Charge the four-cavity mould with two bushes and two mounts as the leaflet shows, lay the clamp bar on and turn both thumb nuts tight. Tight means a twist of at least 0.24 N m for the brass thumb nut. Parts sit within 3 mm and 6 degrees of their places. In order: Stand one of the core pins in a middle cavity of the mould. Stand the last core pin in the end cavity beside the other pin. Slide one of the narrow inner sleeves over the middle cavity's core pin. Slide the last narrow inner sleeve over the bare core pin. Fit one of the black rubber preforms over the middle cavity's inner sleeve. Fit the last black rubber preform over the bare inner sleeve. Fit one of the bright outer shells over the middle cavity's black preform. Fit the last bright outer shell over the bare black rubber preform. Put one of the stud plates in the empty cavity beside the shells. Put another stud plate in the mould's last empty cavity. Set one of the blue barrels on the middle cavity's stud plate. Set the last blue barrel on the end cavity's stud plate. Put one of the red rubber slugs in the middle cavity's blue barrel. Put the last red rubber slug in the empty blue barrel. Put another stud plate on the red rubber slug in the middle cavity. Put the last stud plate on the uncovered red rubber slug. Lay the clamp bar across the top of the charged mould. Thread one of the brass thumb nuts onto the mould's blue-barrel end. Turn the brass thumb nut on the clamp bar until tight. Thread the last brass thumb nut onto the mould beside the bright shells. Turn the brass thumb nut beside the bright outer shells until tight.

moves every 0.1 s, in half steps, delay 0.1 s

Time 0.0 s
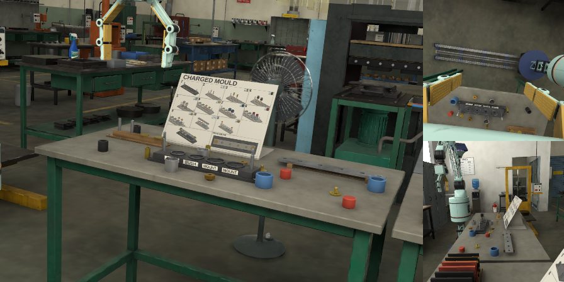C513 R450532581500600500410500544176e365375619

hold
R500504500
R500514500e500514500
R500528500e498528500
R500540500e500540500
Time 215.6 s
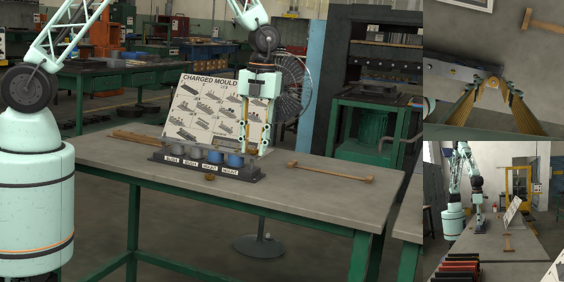C513 R539595640500600500596500471043e461422628

R500500500500420500500
R500500500500420500500
R500500500500420500500
R500500500500420500500
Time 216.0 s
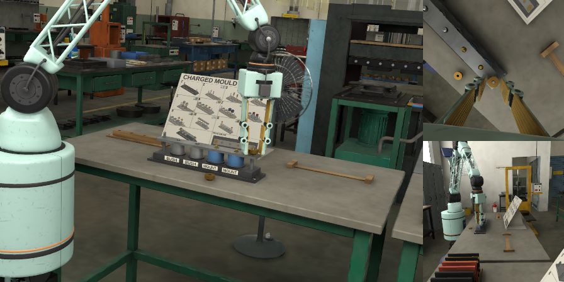C513 R539595640500600500595500531043e461422628

R500500500500418500500
R500500500500418500500
R500500498500420500500
R500500498500420500500
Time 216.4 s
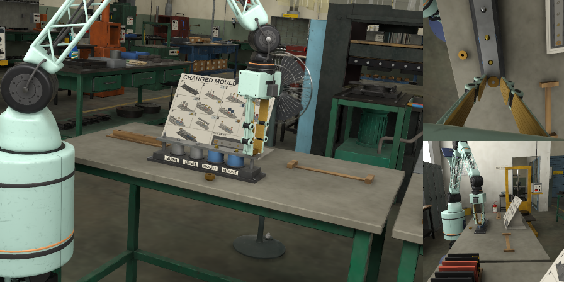C513 R539595640500600500560500580043e461422628

R500500500500420500500
R500500500500420500500
R500500500500420500500
R500500500500420500500
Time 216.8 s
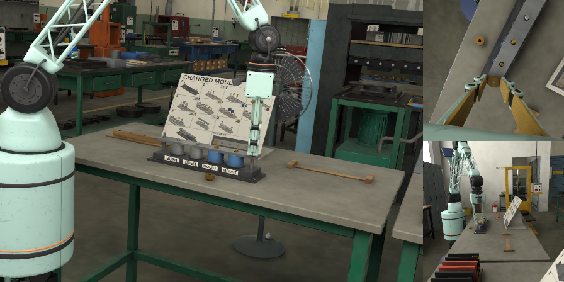C513 R539595640500600500504500600043e461422628

R500500500498420500500
R500500500498420500500
R500500500500418500500
R500500500500420500500
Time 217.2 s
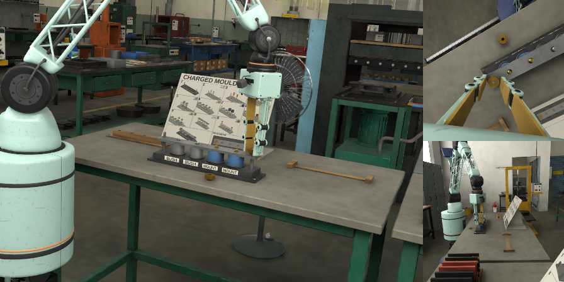C513 R539595640500600500447500585043e461422628

R500500500500420500500
R500500502500420500500
R500500500500420500500
R500500500500418500500
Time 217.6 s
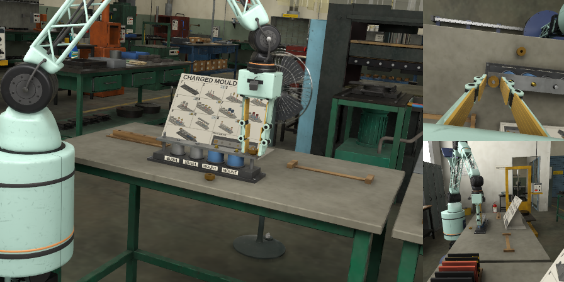C513 R539595640500600500408500540043e461422628

R500500500500418500500
R500500500500420500500
R500500500500420500500
R500500500500420500500
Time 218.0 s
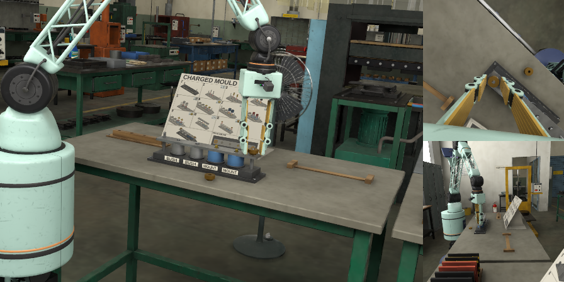C513 R539595640500600500402500480043e461422628

R500500500500420500500
R500500500500424500500
R500500500500450500500
R500500500500480500500
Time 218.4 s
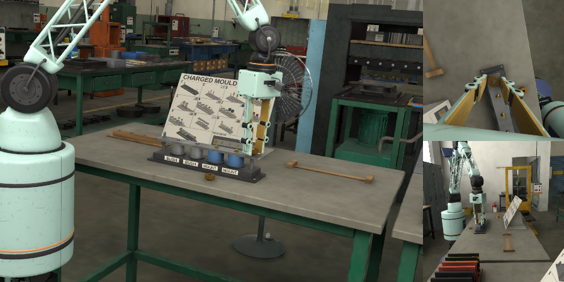C513 R539595640500600500430500429043e461422628

hold
hold
R500500500500502500480
hold
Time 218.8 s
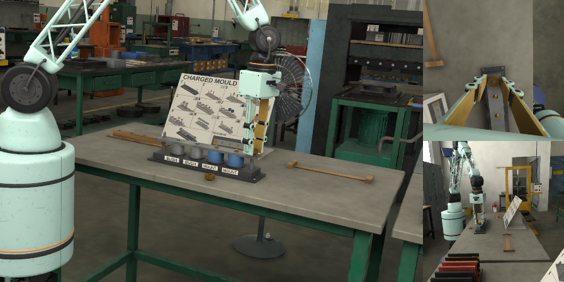C513 R539595640500600500436500423043e461422628

hold
hold
R500500500500504500500
R500500500500530500500
